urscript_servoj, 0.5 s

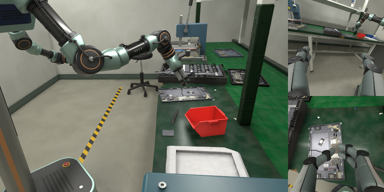R joints 20 22 81 9 -73 125, 626 -439 850, 47 -22 -85, -59 -80 -11, 6, tips 0 -10 145, 12 12 146, -12 13 146. L joints 7 33 46 126 -84 -21, 480 348 821, 51 -86 -10, -85 -51 14, 126, tips 0 75 145, 12 -74 147, -12 -74 147. Torso joints 732. Camera -78 -1029 1191, 56 72 -41, 78 -63 -4
servoj([0.3501, 0.3830, 1.4187, 0.1602, -1.2673, 2.1873]) # right
rq_move(243) # right
set_thumb([0.000, -0.010, 0.145]) # right
set_index([0.012, 0.012, 0.146]) # right
set_middle([-0.012, 0.013, 0.146]) # right
servoj([0.1228, 0.5845, 0.7952, 2.2044, -1.4601, -0.3696]) # left
rq_move(0) # left
set_thumb([0.000, 0.075, 0.145]) # left
set_index([0.012, -0.074, 0.147]) # left
set_middle([-0.012, -0.074, 0.147]) # left
set_torso([0.732])

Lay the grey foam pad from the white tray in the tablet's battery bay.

servoj([0.7468, 0.1742, 0.8054, 0.0413, -1.3573, 2.0845]) # right
rq_move(255) # right
set_thumb([0.000, -0.006, 0.143]) # right
set_index([0.012, 0.009, 0.145]) # right
set_middle([-0.012, 0.009, 0.145]) # right
servoj([0.1197, 0.5854, 0.7983, 2.2071, -1.4604, -0.3703]) # left
